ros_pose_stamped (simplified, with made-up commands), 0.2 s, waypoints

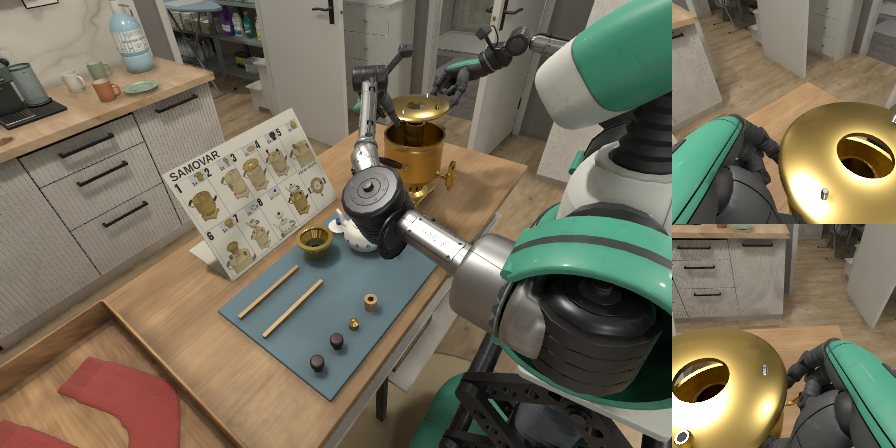R 468 -426 273, 25 49 -84, 89 -45 0, 31, tips 15 15 124, 15 79 125, 7 43 74, -10 40 66, -21 39 60. L 543 -276 271, -25 -48 -84, -90 44 1, 32, tips 15 -14 124, 15 -79 125, 6 -44 74, -10 -40 66, -21 -39 60. Base. Camera 95 520 699, 48 -59 -65, -80 -59 -6
right_pose: {position: {x: 0.4684, y: -0.4262, z: 0.2730}, orientation: {x: -0.815, y: -0.504, z: -0.245, w: 0.150}}
right_gripper: {position: 0.0314}
right_thumb: {thumb_x: 0.0153, thumb_y: 0.0148, thumb_z: 0.1239}
right_index: {index_x: 0.0151, index_y: 0.0790, index_z: 0.1252}
right_middle: {middle_x: 0.0067, middle_y: 0.0433, middle_z: 0.0739}
right_ring: {ring_x: -0.0099, ring_y: 0.0401, ring_z: 0.0661}
right_little: {little_x: -0.0214, little_y: 0.0391, little_z: 0.0595}
left_pose: {position: {x: 0.5429, y: -0.2758, z: 0.2713}, orientation: {x: 0.507, y: -0.814, z: 0.144, w: 0.244}}
left_gripper: {position: 0.0319}
left_thumb: {thumb_x: 0.0150, thumb_y: -0.0144, thumb_z: 0.1244}
left_index: {index_x: 0.0147, index_y: -0.0789, index_z: 0.1252}
left_middle: {middle_x: 0.0062, middle_y: -0.0437, middle_z: 0.0741}
left_ring: {ring_x: -0.0098, ring_y: -0.0403, ring_z: 0.0662}
left_little: {little_x: -0.0214, little_y: -0.0393, little_z: 0.0597}
base: {forward: 0.0000, left: 0.0000, turn_left: 0.000}

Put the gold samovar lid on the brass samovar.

right_pose: {position: {x: 0.4690, y: -0.4256, z: 0.2677}, orientation: {x: -0.814, y: -0.506, z: -0.244, w: 0.150}}
right_gripper: {position: 0.0293}
right_thumb: {thumb_x: 0.0164, thumb_y: 0.0159, thumb_z: 0.1238}
right_index: {index_x: 0.0166, index_y: 0.0764, index_z: 0.1253}
right_middle: {middle_x: 0.0066, middle_y: 0.0426, middle_z: 0.0733}
right_ring: {ring_x: -0.0099, ring_y: 0.0402, ring_z: 0.0660}
right_little: {little_x: -0.0212, little_y: 0.0391, little_z: 0.0595}
left_pose: {position: {x: 0.5424, y: -0.2790, z: 0.2660}, orientation: {x: 0.507, y: -0.814, z: 0.148, w: 0.243}}
left_gripper: {position: 0.0299}
left_thumb: {thumb_x: 0.0180, thumb_y: -0.0160, thumb_z: 0.1245}
left_index: {index_x: 0.0152, index_y: -0.0776, index_z: 0.1252}
left_middle: {middle_x: 0.0062, middle_y: -0.0437, middle_z: 0.0740}
left_ring: {ring_x: -0.0099, ring_y: -0.0402, ring_z: 0.0654}
left_little: {little_x: -0.0209, little_y: -0.0392, little_z: 0.0590}
